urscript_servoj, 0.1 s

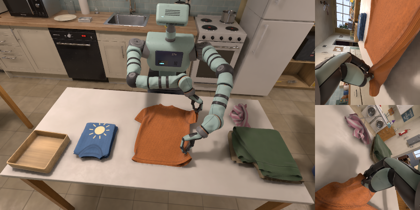R joints 90 15 -65 90 80 -75 39, 460 182 910, 14 -2 -99, 30 95 2, 0, tips 13 38 102, 18 47 105, 4 46 104. L joints 105 39 -122 51 8 37 40, 730 117 879, 56 -11 -82, 0 99 -12, 0, tips 15 -39 102, 18 -49 105, 3 -41 102. Torso joints 188. Base. Camera 1162 -9 1610, -72 -4 -70, -8 100 2
servoj([1.5672, 0.2621, -1.1332, 1.5656, 1.3916, -1.3103, 0.6775]) # right
rq_move(255) # right
set_thumb([0.013, 0.038, 0.102]) # right
set_index([0.018, 0.047, 0.105]) # right
set_middle([0.004, 0.046, 0.104]) # right
servoj([1.8240, 0.6812, -2.1347, 0.8968, 0.1437, 0.6395, 0.6980]) # left
rq_move(255) # left
set_thumb([0.015, -0.039, 0.102]) # left
set_index([0.018, -0.049, 0.105]) # left
set_middle([0.003, -0.041, 0.102]) # left
set_torso([0.188])
set_base([0.000, 0.000, 0.0000])

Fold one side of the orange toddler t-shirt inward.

servoj([1.5734, 0.3086, -1.1113, 1.6044, 1.4520, -1.3203, 0.6281]) # right
set_thumb([0.014, 0.046, 0.099]) # right
set_index([0.017, 0.039, 0.102]) # right
set_middle([0.003, 0.044, 0.103]) # right
servoj([1.8257, 0.6762, -2.1365, 0.8897, 0.1425, 0.6430, 0.7019]) # left
set_thumb([0.017, -0.063, 0.087]) # left
set_index([0.016, -0.025, 0.094]) # left
set_middle([0.004, -0.036, 0.099]) # left
